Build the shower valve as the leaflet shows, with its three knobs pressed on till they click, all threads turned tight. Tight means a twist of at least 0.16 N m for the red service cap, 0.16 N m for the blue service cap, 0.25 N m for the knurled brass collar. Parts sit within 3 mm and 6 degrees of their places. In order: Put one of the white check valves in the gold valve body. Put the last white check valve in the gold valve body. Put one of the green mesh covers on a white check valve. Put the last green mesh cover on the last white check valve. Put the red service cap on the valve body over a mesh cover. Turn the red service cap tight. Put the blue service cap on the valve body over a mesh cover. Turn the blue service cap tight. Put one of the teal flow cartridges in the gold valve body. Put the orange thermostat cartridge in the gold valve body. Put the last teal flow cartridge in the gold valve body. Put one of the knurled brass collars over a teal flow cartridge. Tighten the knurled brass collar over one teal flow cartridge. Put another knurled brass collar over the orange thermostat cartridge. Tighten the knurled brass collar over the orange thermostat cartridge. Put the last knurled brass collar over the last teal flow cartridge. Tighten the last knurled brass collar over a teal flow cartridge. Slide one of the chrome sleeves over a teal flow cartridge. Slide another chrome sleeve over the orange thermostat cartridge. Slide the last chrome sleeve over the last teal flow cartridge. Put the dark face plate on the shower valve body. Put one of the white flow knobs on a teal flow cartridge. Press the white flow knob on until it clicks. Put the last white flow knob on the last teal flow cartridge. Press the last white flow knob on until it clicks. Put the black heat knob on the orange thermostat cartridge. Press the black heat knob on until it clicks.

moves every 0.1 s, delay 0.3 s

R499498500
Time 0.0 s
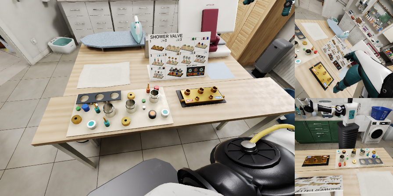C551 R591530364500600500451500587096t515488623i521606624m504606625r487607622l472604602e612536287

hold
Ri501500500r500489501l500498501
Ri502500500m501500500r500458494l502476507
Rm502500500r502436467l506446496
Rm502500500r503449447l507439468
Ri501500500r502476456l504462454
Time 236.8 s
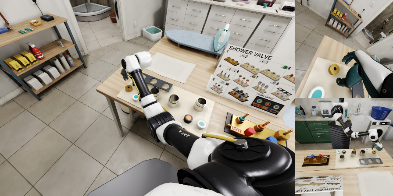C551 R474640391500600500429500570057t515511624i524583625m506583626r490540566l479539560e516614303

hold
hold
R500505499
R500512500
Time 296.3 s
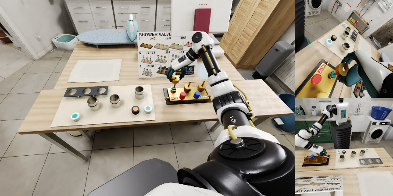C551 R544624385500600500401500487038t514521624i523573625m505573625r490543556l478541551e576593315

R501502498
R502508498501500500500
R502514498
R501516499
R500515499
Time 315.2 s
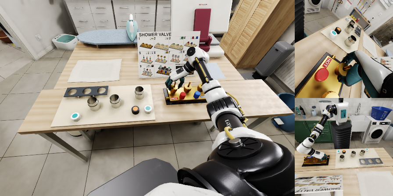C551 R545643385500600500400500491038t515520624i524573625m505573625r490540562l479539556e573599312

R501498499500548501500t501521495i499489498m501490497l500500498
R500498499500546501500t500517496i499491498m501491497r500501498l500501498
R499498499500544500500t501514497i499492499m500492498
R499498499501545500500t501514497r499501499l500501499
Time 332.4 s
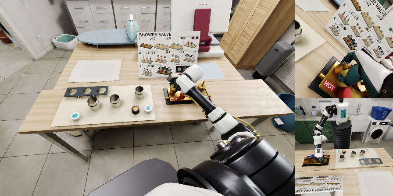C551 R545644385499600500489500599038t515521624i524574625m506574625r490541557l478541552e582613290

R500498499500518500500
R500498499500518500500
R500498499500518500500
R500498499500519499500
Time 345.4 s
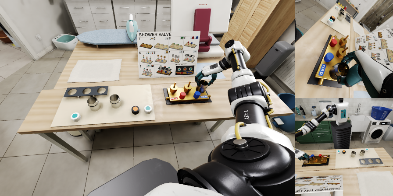C551 R589637389500600500401500516050t514514624i524579625m506579625r490543556l478542551e585582315

R461473489500501500500t500499500i500501500m500501500r500499504l500499504
R449481487m500501500
R440491485500502501500t500499500i500501500r500500502l501500502
R437496485r500500502
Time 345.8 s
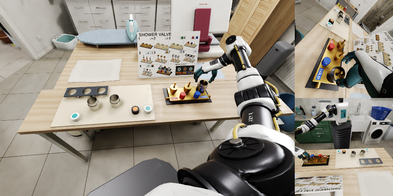C551 R583627388500600500401500516062t515508624i524585625m506585625r490541561l478539555e594580308

R438498486500502501500r500500502
R439499487r500500502l500500502
R438499487
R438498487500501500500
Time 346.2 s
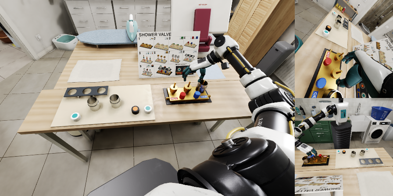C551 R561624383500600500402500518064t515507624i524586625m506586625r490541564l479539558e598580303

R438498486500502500500
R438498486
R438499486
R438498487500501500500
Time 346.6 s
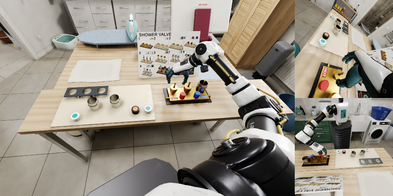C551 R538624378500600500402500520064t515507624i524586625m506586625r490541565l479539560e589593304

R438498487
R438498486501502500500
R439499486
R439498486
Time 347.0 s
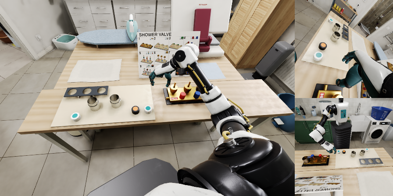C551 R515624373500600500402500522064t515507624i524586625m506586625r490541565l479539560e567610306

R438498486500501500500
R439498486
R439500486500502500500
R440501486
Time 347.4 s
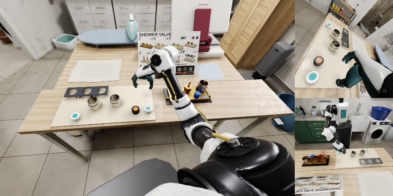C551 R491624368500600500403500523064t515507624i524586625m506586625r490541565l479539560e537619303

R444509487
R451518488501501500500
R467524492
R484522495
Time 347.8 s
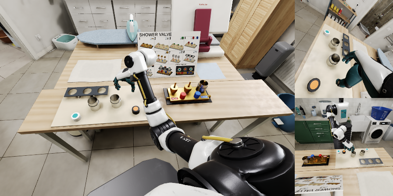C551 R468625363500600500403500525064t515507624i524586625m506586625r490541565l479539560e511618296

R496515498
hold
hold
hold
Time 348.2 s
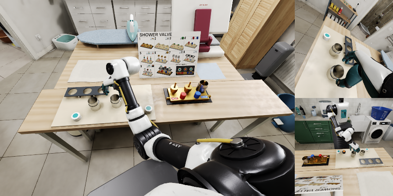C551 R457634361500600500403500526064t515507624i524586625m506586625r490541565l479539560e505619290

R500505499
R502511500
R502516500
R501513499
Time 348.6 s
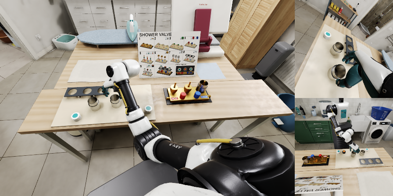C551 R457635361500600501403500526064t515507624i524586625m506586625r490541565l479539560e505619289

R500508498
R500502498500500500500
hold
Rt500506500i500494500m500494500
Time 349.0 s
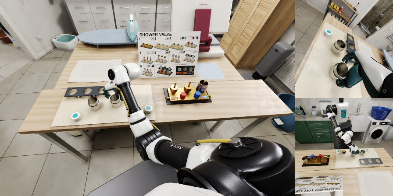C551 R458641361500600500403500526064t515507624i524586625m506586625r490541565l479539560e507620288

Rt500512500i500488500m500488500
Ri500488500m500488500
Rt500501500i500499500m500499500
R499498499t501506499i500500499m500499499l500500499
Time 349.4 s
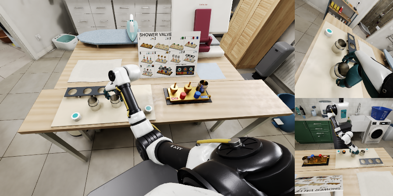C551 R458641361500600500403500526054t515512625i524581626m506581625r490541565l479539560e507620288

Rt501516497i499496499m500495498r500500497l501500497
Rt502525495i499489498m500489497
Rt501522496r500500497
R500498499t501524495i499484498m500485497r500500497l501500497
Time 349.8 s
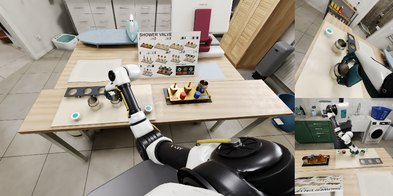C551 R458641361500600500403500526047t515517624i524578625m506578625r490541565l479539559e507620288

Rm499484496
Rm499485496r500500497
Rt502526494i498487497r500500497l500500498
hold
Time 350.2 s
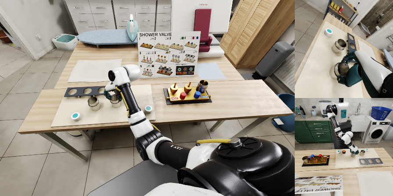C551 R458641361500600500403500526045t515517624i524576625m506577625r490540561l479539555e507620288

hold
R499491499r499501498l500501499
R499481498
R499464499
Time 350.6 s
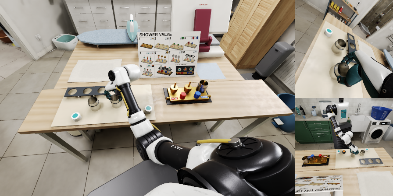C551 R458641361500600500403500526045t515517624i524576625m505576625r491540558l479539553e507620288

R502452499t501526494i499487498m501487497r500501499l500501499
R509444501
R519445503500498500500
R534456507500497500500r500501499l500501499
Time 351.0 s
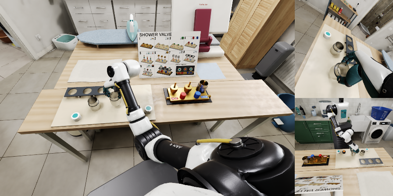C551 R458630361500600500403500526045t515517624i524576625m506576625r490541557l479540552e505618291

R548470510499496500500
R557485512499496500500
R559493512500495500500
R559497512500495500500
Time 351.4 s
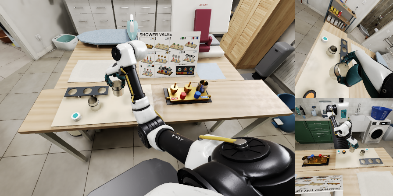C551 R470614364500600501403500523045t514517624i525576625m507577626r490542556l478541551e513614303

R559498512500495500500
R559498513499496500500
R559498513500496500500
R560498513500495500500t503526494i498487498m499486496
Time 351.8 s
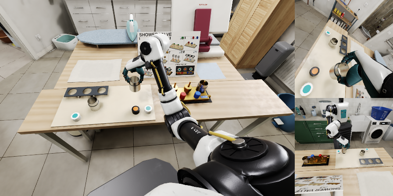C551 R492612369500600500401500517045t514517624i525576625m507577626r490542556l478542551e541612311

R559499512500495500500
R559498512500495500500
R559498512500496500500
R560497513500496500500
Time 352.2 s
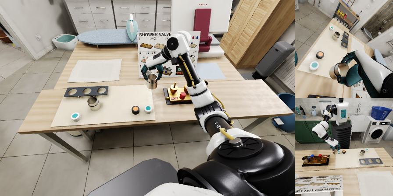C551 R515612375500600500401500510045t515517624i524576625m506577625r490542556l478542551e569602312

R559498513500496500500
R559498513500495500500
R559498512500495499500
R556498512500495499500
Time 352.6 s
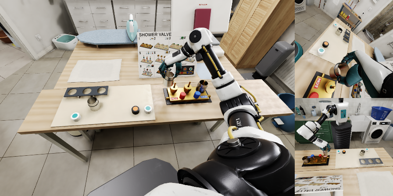C551 R538612380500600500400500505045t515517624i524576625m506577625r490542556l478542551e585590311

R551499510500496499500
R540500508500497500500
R526501504
R512501501500499499500
